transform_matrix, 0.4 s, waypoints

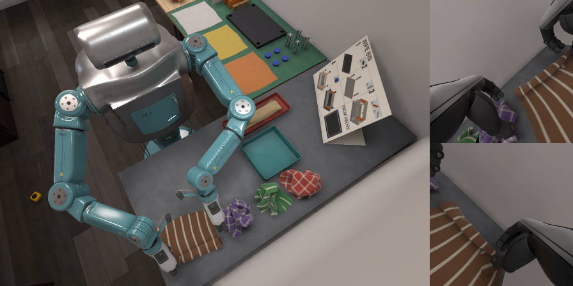R 659 -215 824, -2 0 -100, 100 0 -2, 20, tips 15 30 124, 21 65 125, 4 65 125. L 625 -7 855, 3 0 -100, -100 -1 -3, 64, tips 15 -8 125, 21 -87 126, 4 -87 125. Base. Camera 757 -40 1781, -40 19 -90, 51 86 -5
right matrix: -0.005 1.000 -0.018 0.659 1.000 0.005 -0.004 -0.215 -0.003 -0.018 -1.000 0.824; gripper: 0.020; thumb: 0.015 0.030 0.124; index: 0.021 0.065 0.125; middle: 0.004 0.065 0.125
left matrix: 0.009 -1.000 0.025 0.625 -1.000 -0.009 0.000 -0.007 0.001 -0.025 -1.000 0.855; gripper: 0.064; thumb: 0.015 -0.008 0.125; index: 0.021 -0.087 0.126; middle: 0.004 -0.087 0.125
base: 0.000 0.000 0.000

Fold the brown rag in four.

right matrix: -0.005 0.998 0.064 0.646 1.000 0.005 0.004 -0.187 0.004 0.064 -0.998 0.822; gripper: 0.018; thumb: 0.016 0.031 0.124; index: 0.021 0.063 0.126; middle: 0.004 0.066 0.125
left matrix: 0.009 -0.999 0.046 0.586 -1.000 -0.009 -0.003 0.006 0.003 -0.046 -0.999 0.880; gripper: 0.060; thumb: 0.015 -0.009 0.125; index: 0.021 -0.084 0.126; middle: 0.004 -0.084 0.125
